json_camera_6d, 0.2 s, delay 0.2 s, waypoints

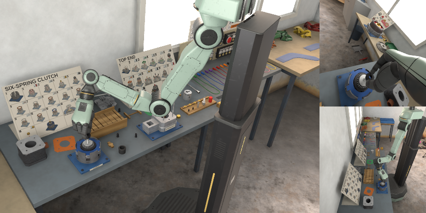R -337 126 1537, -9 79 60, -20 58 -79, 14, tips 20 32 149, 21 75 150, 8 54 76, -13 52 68. Base. Camera 1178, 8 -81 -58
{"arm": {"position": [-0.337, 0.126, 1.537], "rotation": [0.976, 0.189, -0.109, -0.200, 0.579, -0.790], "gripper": 0.014, "thumb": [0.020, 0.032, 0.149], "index": [0.021, 0.075, 0.150], "middle": [0.008, 0.054, 0.076], "ring": [-0.013, 0.052, 0.068]}, "base": [0.000, 0.000, 0.000]}

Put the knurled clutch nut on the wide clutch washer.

{"arm": {"position": [-0.338, 0.132, 1.543], "rotation": [0.975, 0.194, -0.108, -0.202, 0.575, -0.793], "gripper": 0.001, "thumb": [0.021, 0.043, 0.146], "index": [0.022, 0.065, 0.147], "middle": [0.008, 0.053, 0.076], "ring": [-0.013, 0.052, 0.068]}, "base": [0.001, 0.000, 0.000]}
